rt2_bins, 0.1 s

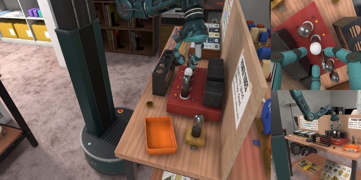R 531 -65 190, -1 0 -100, -67 75 1, 41, tips 0 -29 152, 25 14 152, -25 14 152. Camera 712 -711 558, -45 65 -61, 85 53 -6

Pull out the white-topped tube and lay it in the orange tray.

0 128 128 125 128 128 128 183 128 128 128 128 128 128 128 128 128
